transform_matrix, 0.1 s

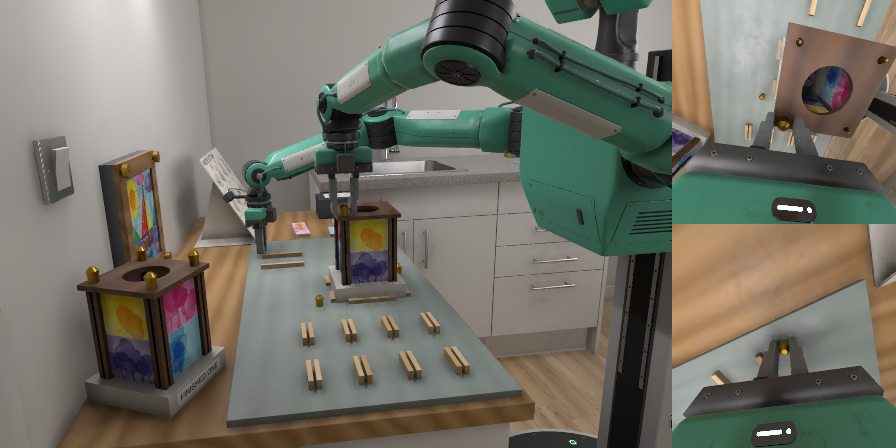R 745 -440 829, 0 0 -100, -26 -97 0, 16. L 558 -86 1010, 1 0 -100, -100 0 -1, 28. Base. Camera 688 881 1225, -11 -96 -25, -99 12 -3
right matrix: 0.966 -0.260 -0.004 0.745 -0.260 -0.966 0.001 -0.440 -0.004 0.000 -1.000 0.829; gripper: 0.016
left matrix: 0.004 -1.000 0.005 0.558 -1.000 -0.004 0.001 -0.086 -0.001 -0.005 -1.000 1.010; gripper: 0.028
base: 0.000 0.000 0.000

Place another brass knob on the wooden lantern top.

right matrix: 0.966 -0.260 -0.003 0.741 -0.260 -0.966 0.002 -0.436 -0.003 -0.001 -1.000 0.851; gripper: 0.000
left matrix: -0.005 -1.000 0.006 0.560 -1.000 0.005 -0.003 -0.085 0.003 -0.006 -1.000 1.032
